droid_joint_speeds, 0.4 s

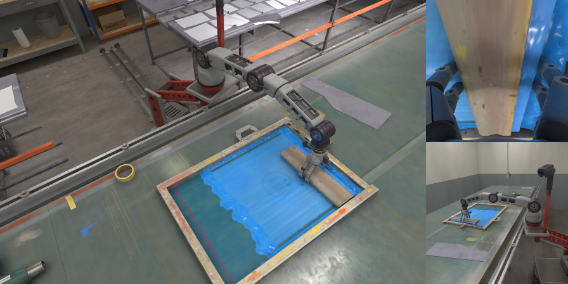R joints 13 76 30 0 68 -86, 1080 -190 19, 10 -3 -99, 29 96 0, 115, tips 18 -66 147, 18 65 147, -18 65 147, -18 -65 147. Torso joints 411. Base. Camera 1249 -1040 1097, -46 48 -74, 76 64 -6

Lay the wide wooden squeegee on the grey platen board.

[0.00, 0.00, 0.00, 0.00, 0.00, 0.00, 0.15, 0.000, 0.021, 0.003, 0.000, -0.027, 0.002, 0.000, -0.029, 0.002, 0.000, 0.027, 0.002, 0.000, 0.000, 0.000, 0.000]
